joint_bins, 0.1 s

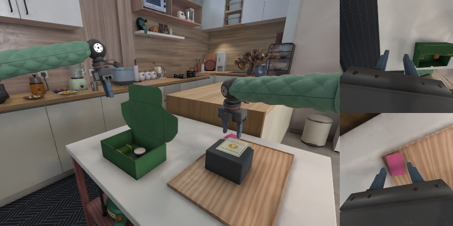R joints 96 25 -102 67 88 -80 72, 1017 -163 51, 15 -9 -98, -50 -86 1, 57. L joints 97 51 -85 79 99 -94 -1, 908 409 213, 6 -16 -99, -51 -85 11, 40. Torso joints 448. Base. Camera 305 -138 364, 89 34 -31, 36 -93 -1

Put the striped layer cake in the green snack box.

127 128 127 127 128 129 128 133 128 128 128 128 128 128 128 92 127 128 128 128
